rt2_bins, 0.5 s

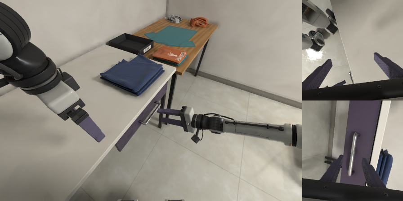R 512 -57 751, 44 82 -38, 21 32 93, 57. L 335 196 967, 6 -4 -100, 61 80 0, 128. Base. Head 0 49. Camera 148 0 1283, 66 0 -75, 0 -100 0

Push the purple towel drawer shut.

0 105 85 152 128 128 128 21 128 128 128 128 128 128 0 128 128 128 128 128
